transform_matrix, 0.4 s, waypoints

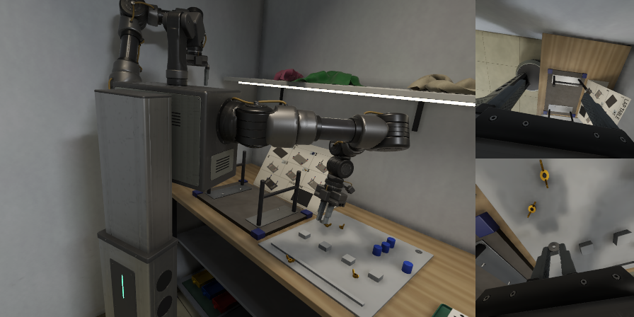R 395 -415 71, -22 11 -97, -46 -89 1, 19. L 449 258 528, 0 0 -100, 90 -44 0, 110. Base. Camera -601 -594 573, 83 47 -29, 51 -86 6
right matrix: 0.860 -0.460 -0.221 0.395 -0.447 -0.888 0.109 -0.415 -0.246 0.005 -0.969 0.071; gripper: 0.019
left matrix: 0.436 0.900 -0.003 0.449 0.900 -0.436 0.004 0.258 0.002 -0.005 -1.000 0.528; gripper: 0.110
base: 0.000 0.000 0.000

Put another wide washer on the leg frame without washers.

right matrix: 0.984 -0.003 -0.176 0.391 -0.013 -0.998 -0.054 -0.341 -0.176 0.055 -0.983 0.155; gripper: 0.000
left matrix: 0.436 0.900 -0.003 0.450 0.900 -0.436 0.003 0.260 0.001 -0.004 -1.000 0.527
base: 0.000 0.000 0.001
